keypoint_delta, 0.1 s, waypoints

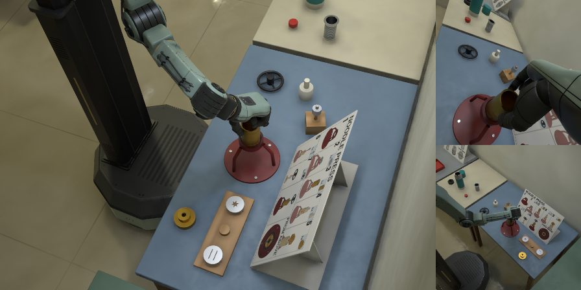R -6 1203 846, 0 100 1, 84 0 54, 29, tips 16 23 148, 20 91 150, 8 52 81, -13 49 72. Base. Camera 1388, -7 84 54, 100 8 0

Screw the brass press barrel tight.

R500500499508499517492499481t506518497i502479496m500500497r500501498 B500500500
